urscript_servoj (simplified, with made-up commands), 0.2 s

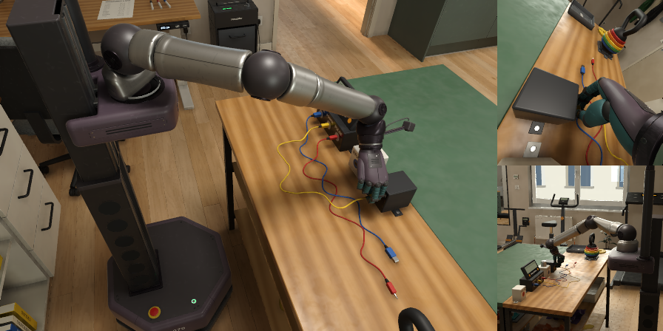R joints 41 87 51 54 81 -77 -55, 622 -318 49, 4 -2 -100, -26 -97 1, 4, tips 10 39 123, 22 58 126, 6 58 126, -10 43 56, -22 42 51. Torso joints 831. Base. Camera 104 -832 816, 21 67 -71, 96 -29 1
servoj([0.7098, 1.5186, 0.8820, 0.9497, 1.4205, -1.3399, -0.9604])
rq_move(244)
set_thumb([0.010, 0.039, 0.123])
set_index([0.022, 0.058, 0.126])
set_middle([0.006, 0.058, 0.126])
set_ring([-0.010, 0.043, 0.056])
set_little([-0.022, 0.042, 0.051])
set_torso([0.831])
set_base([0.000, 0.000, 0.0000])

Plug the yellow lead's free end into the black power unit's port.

servoj([0.6984, 1.5210, 0.8892, 0.9353, 1.4192, -1.3278, -0.9622])
rq_move(255)
set_thumb([0.021, 0.080, 0.098])
set_index([0.019, 0.033, 0.114])
set_middle([0.005, 0.032, 0.112])
set_ring([-0.010, 0.042, 0.056])
set_little([-0.021, 0.042, 0.051])
set_base([0.000, 0.000, 0.0001])
